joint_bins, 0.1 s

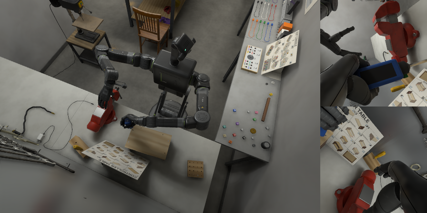R joints 121 73 -94 124 78 -89 46, 400 -329 333, 0 -17 -99, 100 0 0, 96, tips 15 -12 123, 21 105 124, 4 106 125, -13 107 121, -28 104 102. L joints 104 19 -102 91 124 -17 -93, 509 -146 307, 70 -51 -50, 58 82 -2, 4, tips 11 -35 122, 20 -61 123, 5 -46 122, -12 -54 120, -28 -55 109. Torso joints 373. Base. Camera 710 220 1380, -37 -17 -91, -41 91 -1

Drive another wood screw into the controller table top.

128 128 128 128 128 128 128 254 128 128 128 128 128 128 128 128 128 128 128 128 128 128 128 128 128 128 128 128 128 128 0 128 128 128 128 128 128 128 128 128 128 128 128 128 128 128 128 128 128 128
